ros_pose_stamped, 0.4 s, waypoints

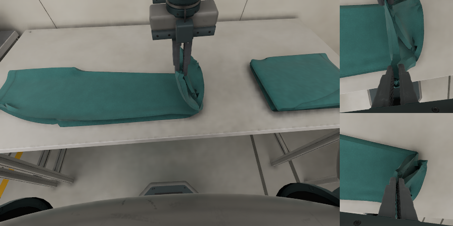R 600 -53 193, -8 -4 -100, 0 -100 4, 4. L 458 -53 194, 7 -4 -100, 1 -100 4, 11. Base. Head -3 57. Camera 125 -6 493, 54 -3 -84, -5 -100 0
right_pose: {position: {x: 0.5995, y: -0.0528, z: 0.1933}, orientation: {x: 0.999, y: 0.001, z: -0.041, w: 0.022}}
right_gripper: {position: 0.0041}
left_pose: {position: {x: 0.4579, y: -0.0534, z: 0.1937}, orientation: {x: 0.999, y: 0.007, z: 0.036, w: 0.022}}
left_gripper: {position: 0.0106}
base: {forward: 0.0000, left: 0.0000, turn_left: 0.000}
head: {pan: -0.049, tilt: 0.999}

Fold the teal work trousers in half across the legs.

right_pose: {position: {x: 0.5999, y: -0.0509, z: 0.1935}, orientation: {x: 0.999, y: 0.001, z: -0.041, w: 0.024}}
right_gripper: {position: 0.0012}
left_pose: {position: {x: 0.4582, y: -0.0516, z: 0.1937}, orientation: {x: 0.999, y: 0.007, z: 0.036, w: 0.023}}
left_gripper: {position: 0.0058}
base: {forward: -0.0023, left: 0.1164, turn_left: -0.001}
head: {pan: -0.052, tilt: 0.999}
